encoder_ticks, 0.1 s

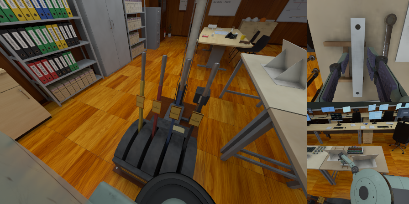R joints 83 96 -87 46 -88 96 -39, 571 -592 33, 0 0 -100, 3 -100 0, 40. Torso joints 619. Base. Camera 230 37 513, 65 32 -68, 44 -90 0
2992,3142,1058,2573,1052,3145,1610,40,619,0,0,2048

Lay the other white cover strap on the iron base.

2992,3142,1058,2573,1052,3145,1610,15,618,0,0,2048
